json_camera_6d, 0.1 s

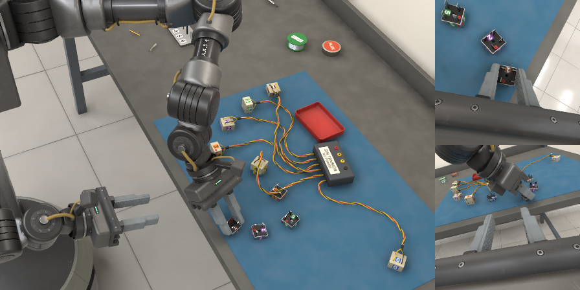R -138 128 1197, 88 -11 45, 39 69 -60, 43. L 30 163 1255, 40 85 34, -69 53 -50, 28. Camera 1061, 4 -67 -75
{"right": {"position": [-0.138, 0.128, 1.197], "rotation": [0.250, -0.712, -0.656, 0.393, 0.694, -0.603], "gripper": 0.043}, "left": {"position": [0.030, 0.163, 1.255], "rotation": [0.606, 0.029, -0.795, -0.685, 0.527, -0.503], "gripper": 0.028}}

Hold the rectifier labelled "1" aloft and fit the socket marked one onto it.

{"right": {"position": [-0.138, 0.128, 1.197], "rotation": [0.251, -0.712, -0.656, 0.393, 0.694, -0.603], "gripper": 0.043}, "left": {"position": [0.026, 0.156, 1.247], "rotation": [0.618, 0.033, -0.785, -0.695, 0.489, -0.527], "gripper": 0.000}}
